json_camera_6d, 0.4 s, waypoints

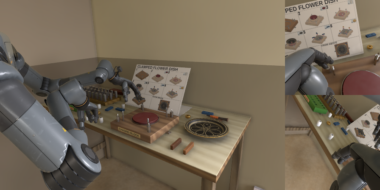R -242 138 837, 5 95 30, 15 -30 94, 96, tips 16 -12 122, 29 107 123, 6 106 124, -13 40 67. L -58 12 1049, 38 92 3, -51 23 -83, 96, tips 17 12 122, 29 -106 123, 6 -107 125, -13 -40 67. Base. Camera 469, -4 -95 -29
{"right": {"position": [-0.242, 0.138, 0.837], "rotation": [-0.988, 0.001, 0.156, 0.148, -0.299, 0.943], "gripper": 0.096, "thumb": [0.016, -0.012, 0.122], "index": [0.029, 0.107, 0.123], "middle": [0.006, 0.106, 0.124], "ring": [-0.013, 0.040, 0.067]}, "left": {"position": [-0.058, 0.012, 1.049], "rotation": [0.773, -0.304, -0.557, -0.507, 0.232, -0.830], "gripper": 0.096, "thumb": [0.017, 0.012, 0.122], "index": [0.029, -0.106, 0.123], "middle": [0.006, -0.107, 0.125], "ring": [-0.013, -0.040, 0.067]}, "base": [0.000, 0.000, 0.000]}

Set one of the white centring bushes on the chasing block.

{"right": {"position": [-0.242, 0.138, 0.837], "rotation": [-0.988, 0.001, 0.156, 0.148, -0.299, 0.943], "gripper": 0.096, "thumb": [0.016, -0.013, 0.122], "index": [0.029, 0.107, 0.123], "middle": [0.006, 0.107, 0.124], "ring": [-0.013, 0.040, 0.067]}, "left": {"position": [-0.057, 0.011, 1.049], "rotation": [0.773, -0.304, -0.557, -0.507, 0.232, -0.830], "gripper": 0.096, "thumb": [0.017, 0.012, 0.122], "index": [0.029, -0.106, 0.124], "middle": [0.006, -0.106, 0.125], "ring": [-0.013, -0.040, 0.067]}, "base": [0.011, 0.000, 0.024]}
